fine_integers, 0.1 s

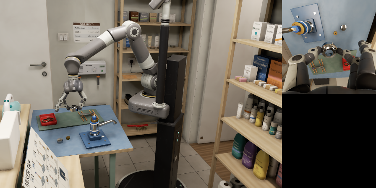R 394 424 205, 1 1 -100, 81 58 1, 46, tips 0 -35 175, 30 99 175, 0 34 178, -30 103 173. Base. Camera -563 1661 834, 37 -87 -33, -91 -40 5
39398,42350,20527,14315,27933,129,4560,0,-3519,17545,3034,9867,17501,0,3372,17775,-3034,10312,17332,0,0,0

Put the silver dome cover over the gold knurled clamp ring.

34382,41421,21847,17001,26438,-66,3086,0,-2172,17169,3034,9879,17494,0,1167,17174,-3034,10881,16916,-11,13,1
